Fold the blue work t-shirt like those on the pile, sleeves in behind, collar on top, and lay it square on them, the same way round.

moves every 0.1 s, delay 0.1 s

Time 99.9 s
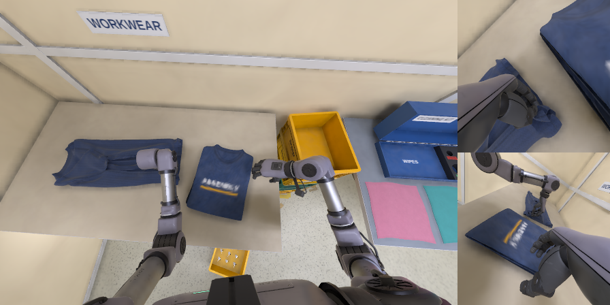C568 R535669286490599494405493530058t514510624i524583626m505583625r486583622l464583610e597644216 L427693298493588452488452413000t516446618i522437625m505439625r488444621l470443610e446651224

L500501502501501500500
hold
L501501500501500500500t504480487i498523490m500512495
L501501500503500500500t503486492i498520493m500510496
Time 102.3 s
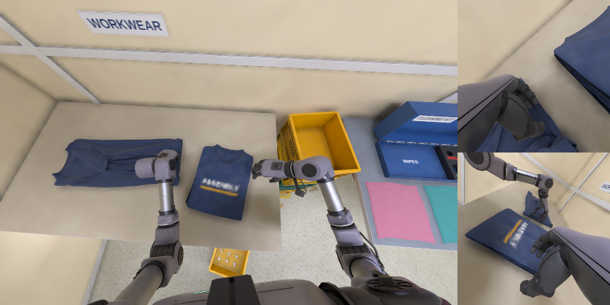C568 R535669286490599494405493530058t514510624i524583626m505583625r486583622l464583610e597644216 L428693311498599489484488402036t515479624i523428625m505427625r487427622l466426610e444653216

L499493501504500499500t500502500i500499500m500499500r500499500l500499500
L499488500504500500500t500504500i500496500m500496500r500496500l499496500
L500484500504500500500t500501500i500498500m500499500r500499500l500499500
L500483500504500499500t500504500i500495500m500496500r500496500l499496500
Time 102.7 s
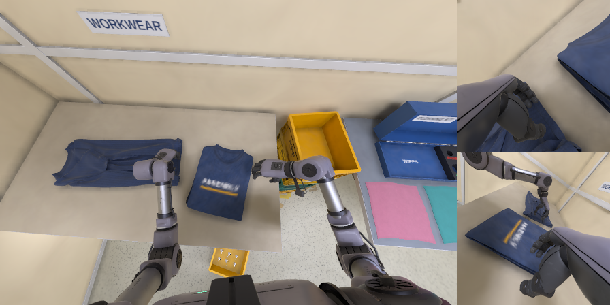C568 R535669286490599494405493530058t514510624i524583626m505583625r486583622l464583610e597644217 L428690312499600495484495401043t515482624i523424625m505424625r487424622l466423610e444654214

L499483500503500499500t500501500i500499500m500499500r500499500l500499499
L498484499t500504500i500497500m500496500r500496500l499497499
L498485498t500502500i500499500m500499500r500499500l500499500
L497485496t500503500i500497500m500497500r500497500l499497500
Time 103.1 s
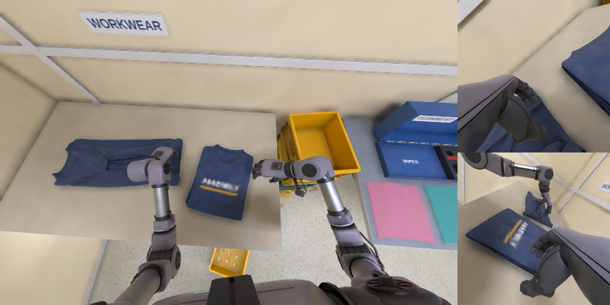C568 R535669286490599494405493530058t514510624i524583626m505583625r486583622l464583610e597644217 L427683312500600500484500401049t515485624i523421625m505421625r486421622l465421609e442654213

L496485494i500499500m500499500r500499500l500499500
L496485493t500502500i500498500m500498500r500497500l500498500
L496486493r500498500
L498493496
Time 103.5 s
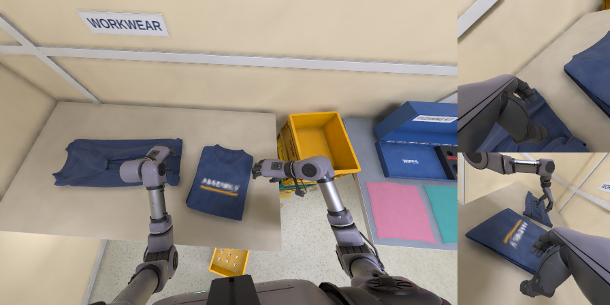C568 R535669286490599494405493530058t514510624i524583626m505583625r486583622l464583610e597644217 L426676309500600500484500401054t515488624i524419625m505418625r486418622l465418609e440654213

L499498498i500499500m500499500
L500500500
hold
hold
R499500502t501501500 L500500501
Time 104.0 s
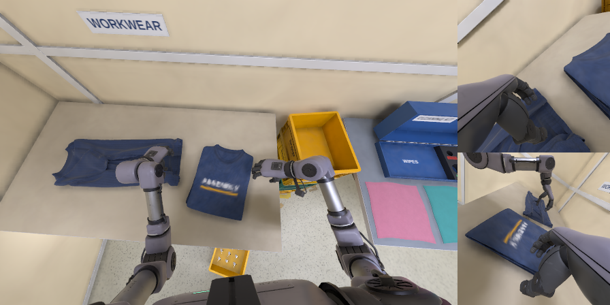C568 R535669286490599494405493530058t514510624i524583626m505583625r486583622l464583610e597644216 L425674308500600500484500401056t514489624i524417625m505417625r486417622l464417609e439654212

R493501513500504501500 L503499507501500500500
R486501526500508501500i500499500m500499500r500499500 L506499513i500501500m500501500r500501500
R484501532500509501500 L507498516
R483501533500509501500l500499500 L508498516501500500500m500500501l500501500
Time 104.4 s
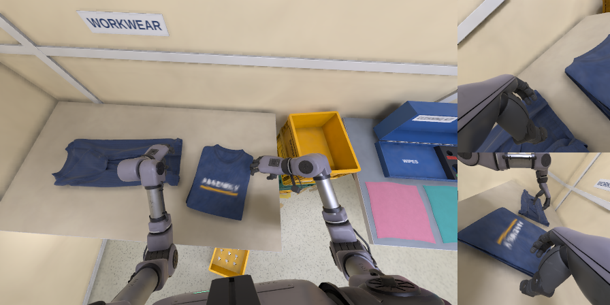C568 R531669294489599494408492538056t515511624i524582626m505583625r486583622l464583610e588647222 L427674312500600501484501401056t514489624i524418625m505417625r486417622l464417609e442653217

R484501531500508501500 L508498515m500501500
R484501531500509502500 L508499515501500500500t501499500
R483501532501509502500t500501500 L507498516
R483501531501509501500r500499500 L508499516501500499500r500501500
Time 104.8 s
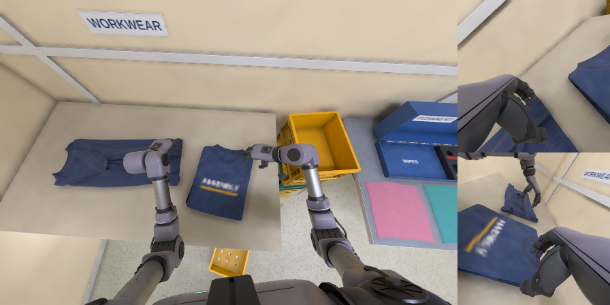C568 R525670306486599495413490548056t515511624i524582626m505582626r486582622l465582610e580649229 L430673318500600502484502401055t515489624i524418625m505418625r486418622l465418609e446652221

R483501531501509501500i500499500m500499500 L507499516i500501500
R484501531501509501500 L507498516501501500500l500501500
R484501531500509501500 L508498516t500499500
R484501531500509501500l500499500 L508499515501500500500r500501500
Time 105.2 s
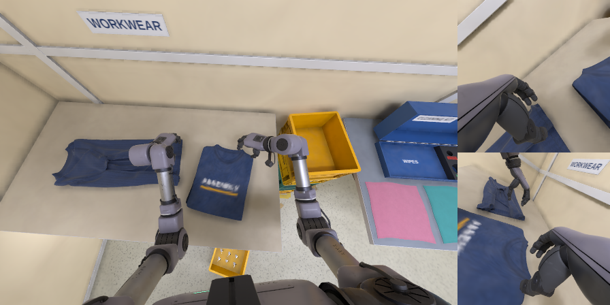C568 R518671320484599497420489559055t515512624i524581626m505582626r486582622l465582610e569650237 L433672325501600503483503401054t515488624i524419625m505418625r486418622l465418609e449650228

R484501531501509501500t500501500i500499500m500499500 L507498515502500500500m500501500
R484502530501509502500r500499500 L507498515m500501500
R483502531501509502500t500505500i500498500m500498500 L508499516i500501500
R485501529501508501500t500501500i500499500m500499500 L508499515501500500500
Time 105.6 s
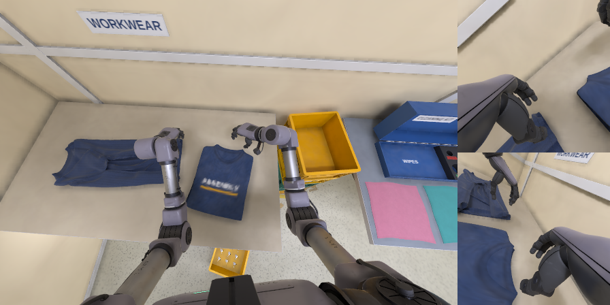C568 R510671334481598499429487570053t515512624i524581626m505581626r486581622l465581610e560648246 L437672332501600504483504402053t515487624i524419625m505419625r486419622l465419609e452648233

R491500518500505500500 L504499509
R497500505m500501500
hold
hold
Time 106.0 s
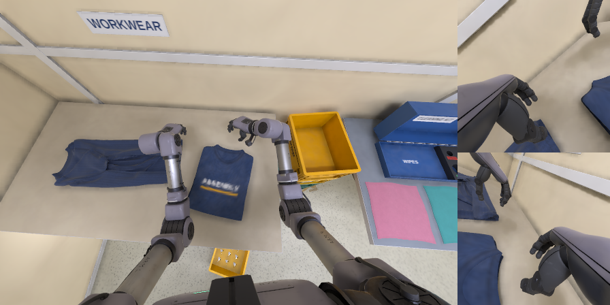C568 R506672342481598500435487575051t515514624i523580626m505580626r486581622l465581610e555646251 L439672336501600505483505402053t515487624i524420625m505419625r486419622l465419609e454647236

hold
B502501505
B506501514
B511501524
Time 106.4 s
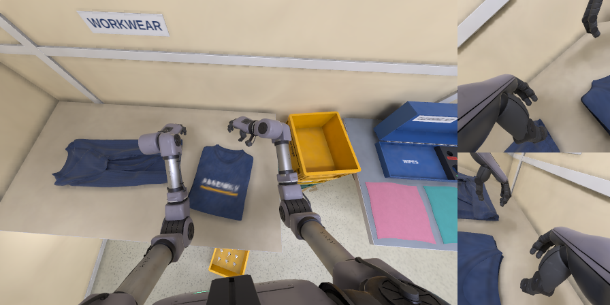C568 R506672342481598501435487575052t515514624i523580626m505581626r486581622l465581610e555646251 L439672336501600505483505402053t515487624i524420625m505419625r486419622l465419609e453647236

B514502533
B518502541
B522503550
B525504557
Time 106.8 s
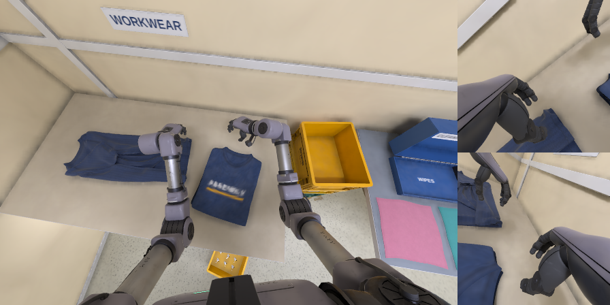C568 R506672342481598501435487575052t515514624i523580626m505581626r486581622l465581610e555646251 L439672336501600505483505402053t515487624i524420625m505419625r486419622l465419609e453647236

B527504563
B530505569
B532505574
L499499500500500500500 B533505577
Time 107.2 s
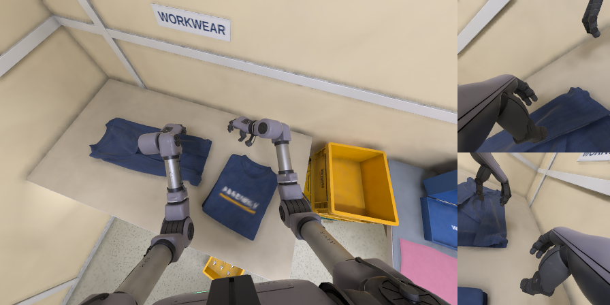C568 R506672342481598501435487575052t515514624i523580626m505581626r486581622l465581610e555646251 L439672336501600505483505402053t515487624i524420625m505419625r486419622l465419609e453647236

B533506578
B533506578
B534506579
L500500501 B534505579
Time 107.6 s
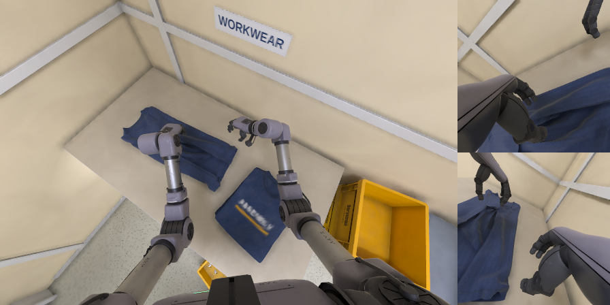C568 R506672342481598501435487575052t515514624i523580626m505581626r486581622l465581610e555646251 L439672336501600505483505402053t515487624i524420625m505419625r486419622l465419609e453647236

B533505576
B531505573
B529505567
B526504560
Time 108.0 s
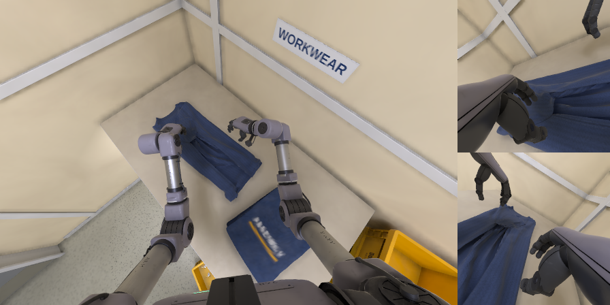C568 R506672342481598501435487575052t515514624i523580626m505581626r486581622l465581610e555646251 L439671336501600505483505402053t515487624i524420625m505419625r486419622l465419609e453647236

B523503553
B519503546
B516502538
B513501529
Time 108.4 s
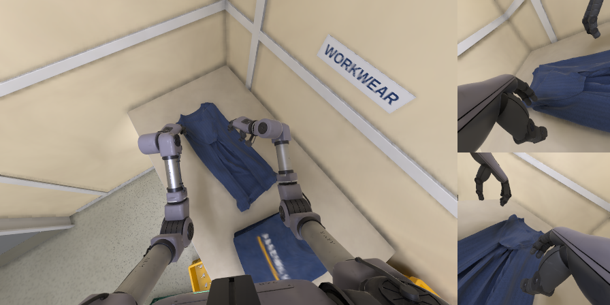C568 R506672342481598501435487575052t515514624i523580626m505581626r486581622l465581610e555646252 L439671336501600505483505402053t515487624i524420625m505419625r486419622l465419609e453647236

B509501520
B504501510
B503497505
B507488509
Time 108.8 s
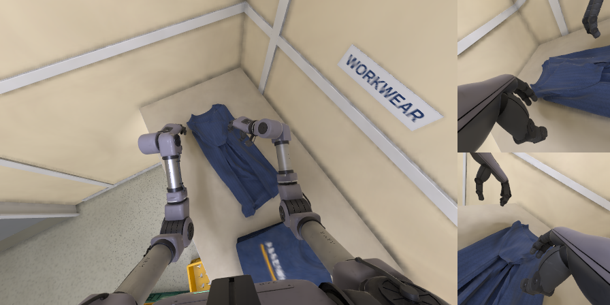C568 R506671342481598501435487575052t515514624i523580626m505581626r486581622l465581610e555646251 L439671336501600505483505402053t515487624i524420625m505419625r486419622l465419609e453647236

B515477517
B523467526
B528460533
B532454537
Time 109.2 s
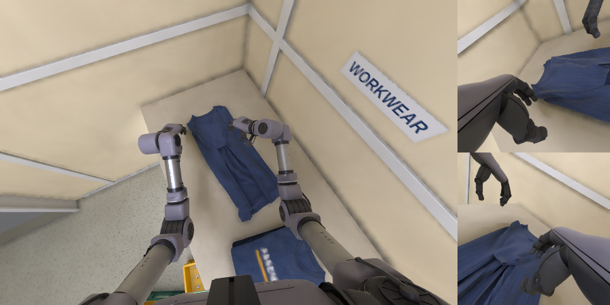C568 R506672342481598501435487575052t515514624i523580626m505581626r486581622l465581610e557646254 L439672336501600505483505402053t515487624i524420625m505419625r486419622l465419609e455647237

B535450540
B536448541
B534451539
B531456536
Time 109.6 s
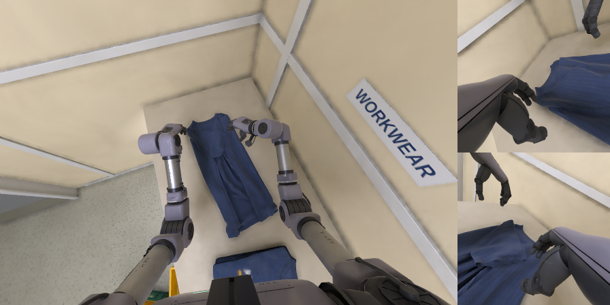C568 R506672342481598501435487575052t515514624i523580626m505581626r486581622l465581610e555646251 L439672336501600505483505402053t515487624i524420625m505419625r486419622l465419609e453647236

B526463531
B520471524
B513481515
B505492506
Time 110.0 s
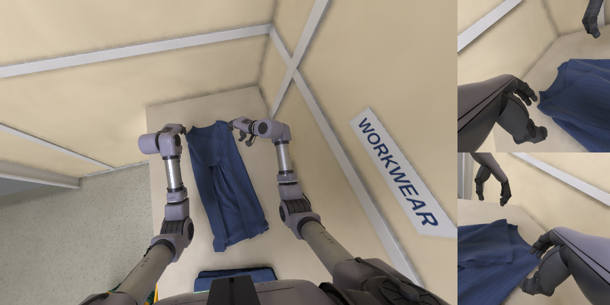C568 R506671342481598501435487575052t515514624i523580626m505581626r486581622l465581610e555646251 L439671336501600505483505402053t515487624i524420625m505419625r486419622l465419609e453647236

hold
hold
hold
hold
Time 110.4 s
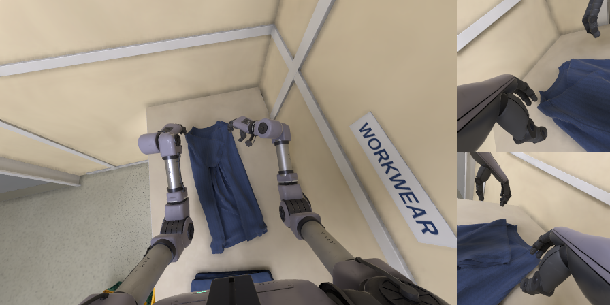C568 R506672342481598501435487575052t515514624i523580626m505581626r486581622l465581610e555646251 L439672336501600505483505402053t515487624i524420625m505419625r486419622l465419609e453647236

hold
hold
R492506514500501497500i500501500 L502507509
R484513528500501495500t500499500 L504513518499500500500
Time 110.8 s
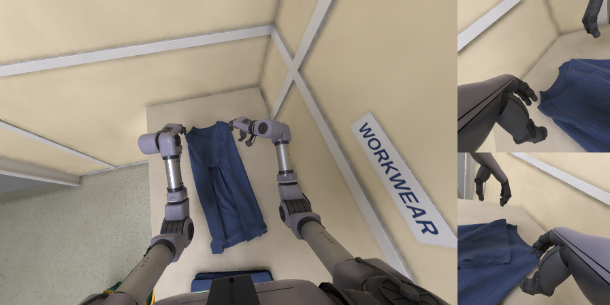C568 R506672342481598501435487575052t515514624i523580626m505581626r486581622l465581610e555646251 L439672336501600505483505402053t515487624i524420625m505419625r486419622l465419609e453647236

R481514532500501495500 L504514522
R483515529501502494500r500501500l500501500 L504515520499499500500i500499500r500499500
R485516524501502493500 L505516516
R486516522501501494500i500501500m500501500 L504516514499500500500t500501500m500499500
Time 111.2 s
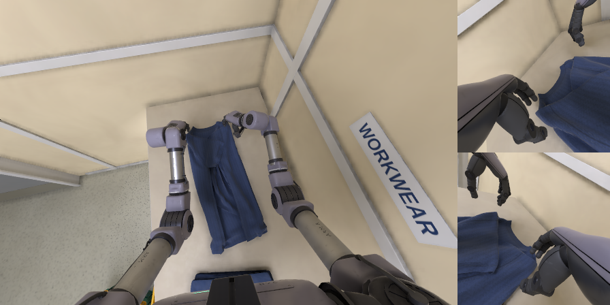C568 R499679355490600501436493577053t515513624i524581626m505581626r486581622l465582610e547640262 L441679345501600503484503401053t515487624i524419625m505419625r486419622l465419609e453644242

R490514519501501494500 L502515511499500501500
R492516515501502494500 L502516509
R494516511 L501516506500499500500
R496517509 L501517504
